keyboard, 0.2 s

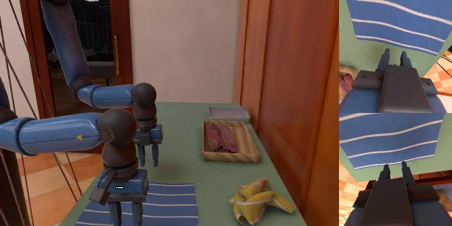R -94 385 442, 3 100 0, 100 -3 -8, 35. L -70 385 723, 4 100 0, -100 4 8, 32. Base. Camera 468, 0 29 96, 100 1 0

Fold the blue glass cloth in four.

R> a8 f6 s5 j1 L> a6 f5 s5 j2
